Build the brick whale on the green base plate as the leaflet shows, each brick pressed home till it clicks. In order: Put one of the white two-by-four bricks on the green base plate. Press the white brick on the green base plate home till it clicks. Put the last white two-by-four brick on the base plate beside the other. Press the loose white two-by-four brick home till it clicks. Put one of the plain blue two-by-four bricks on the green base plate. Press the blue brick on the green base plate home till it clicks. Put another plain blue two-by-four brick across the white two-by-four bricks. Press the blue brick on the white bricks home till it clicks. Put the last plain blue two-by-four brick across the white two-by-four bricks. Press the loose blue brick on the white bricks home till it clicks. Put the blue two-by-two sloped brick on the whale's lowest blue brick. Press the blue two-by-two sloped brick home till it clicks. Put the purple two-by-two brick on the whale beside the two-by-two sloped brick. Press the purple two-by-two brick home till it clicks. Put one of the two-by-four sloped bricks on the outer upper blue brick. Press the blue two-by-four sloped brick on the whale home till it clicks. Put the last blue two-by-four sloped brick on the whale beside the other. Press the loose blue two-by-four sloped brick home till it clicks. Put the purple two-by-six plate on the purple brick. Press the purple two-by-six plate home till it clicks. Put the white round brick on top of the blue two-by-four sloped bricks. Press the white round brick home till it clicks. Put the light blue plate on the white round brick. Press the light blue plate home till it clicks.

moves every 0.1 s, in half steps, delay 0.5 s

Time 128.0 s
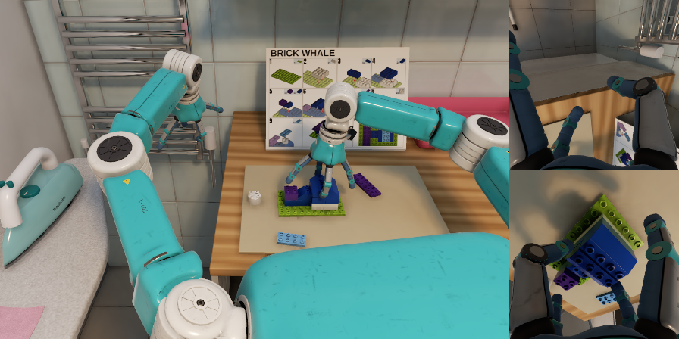C535 R537649445488599501501501400069t500459623i579500620m500541623r421500620e612609424 L458633482496593535435470570046t500530623i596500608m500470623r404500609e441600396

R500488500499500498500t500505500m500495500
Rt500505500m500495500
R497498499501500497500t500505500m500495500
R499498498500500496500t500505500m500495500
R499498498500500496500t500505500m500495500
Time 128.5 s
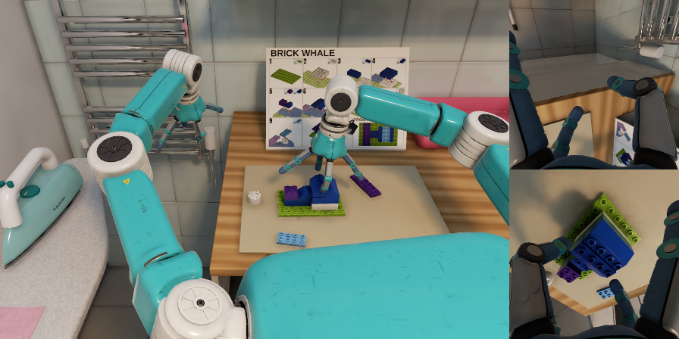C535 R537644445488599501501501400066t500458623i595500609m500537623r404500609e611607423 L458633482496593535435470570046t500530623i596500608m500470623r404500609e441600396

R499498498501500497500t500506500m500495500
R497498499501500497500t500506500m500495500
R497498499500500496500t500506500m500495500
Rt500506500m500495500
R499496498501500497500t500506500m500495500
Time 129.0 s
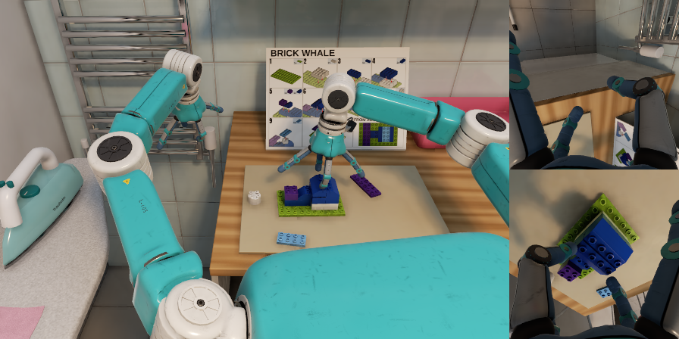C535 R537644445491600500501500400053t500465623i596500608m500531623r404500609e610606423 L458633482496593535435470570046t500530623i596500608m500470623r404500609e441600396

R499496498500500496500t500506500m500495500
Rt500506500m500494500
R499498498501500497500t500506500m500494500
R499498498501500497500t500506500m500494500
R497498499500500496500t500506500m500494500
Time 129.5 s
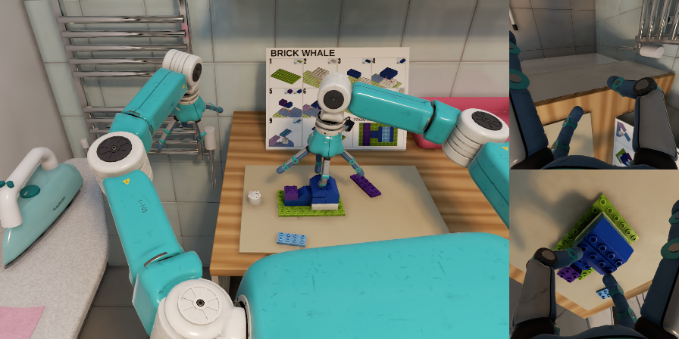C535 R536644445494600500501500400038t500474623i596500608m500525623r404500609e608606423 L458633482496593535435470570046t500530623i596500608m500470623r404500609e441600396

Rt500506500m500494500
R499498498501500497500t500506500m500494500
R499498498500500496500t500506500m500494500
Rt500506500m500494500
Rt500506499m500494499
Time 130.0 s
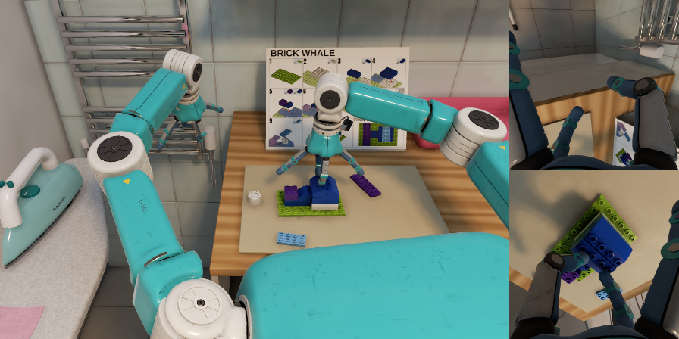C535 R536644445498600500501500400019t500484623i596500608m500516624r404500609e605605423 L458633482496593535435470570046t500530623i596500608m500470623r404500609e441600396

Rt500506499m500493499
R499502498t500502499m500496498
R499508498t500504498i500500501m500492496r501500501e501500502
R500516500t500508495i498500502m500487492r504500503e501500502
R502520499t500509495i495500504m500487492r507500505e499506503
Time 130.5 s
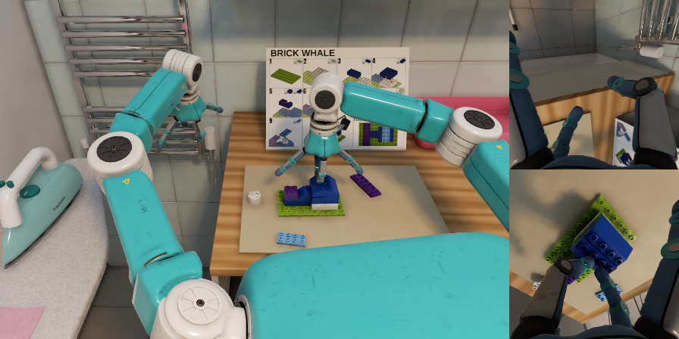C535 R536644445500600500501500400004t500492624i596500608m500509624r404500609e603605422 L458633482496593535435470570046t500530623i596500608m500470623r404500609e441600396

R502522499i495500504e504514503
R502526499499500498500i495500504r505500504 Le500506500
R499526498i495500504r506500504
R499524498i495500504
Ri494500504r506500504
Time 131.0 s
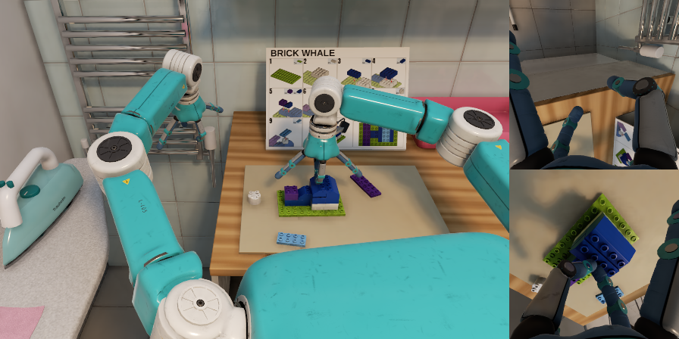C535 R535646445500600500501500400000t500495622i595500609m500504622r406500611e603605422 L458633482496593535435470570046t500530623i596500608m500470623r404500609e441600396

Ri494500504r506500503
Ri494500504r506500503
Ri494500503r506500503
Ri494500503r505500502
R499518498r504500502
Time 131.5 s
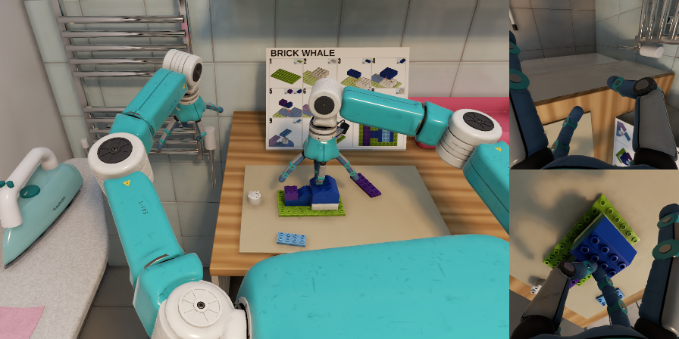C535 R535647445500600501501501400000t500496622i588500615m500504622r415500617e603606422 L458633482496593535435470570046t500530623i596500608m500470623r404500609e441601396

R499510498i495500502
R499494498t500505497i499500501m500491495r499500500
R499476498t500493500i507500496m500505499r491500495
R499466498t500481501i514500492m500520501r488500493
R499472498t500479501i511500493m500525501r485500490
